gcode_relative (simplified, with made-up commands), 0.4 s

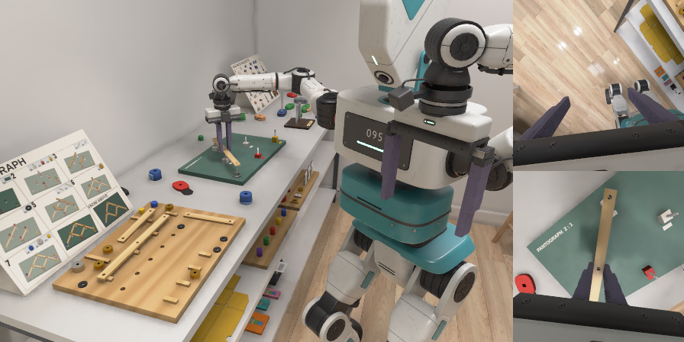R 171 -690 857, 0 0 -100, -97 22 0, 21. L 349 268 1107, 0 0 -100, 0 -100 0, 128. Base. Camera 884 574 1442, -51 -75 -43, -82 57 -2

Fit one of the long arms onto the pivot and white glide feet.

T1 G91 G1 X1.0 Y-1.1 Z-2.4 A0.0 B0.0 C0.0 S0.0
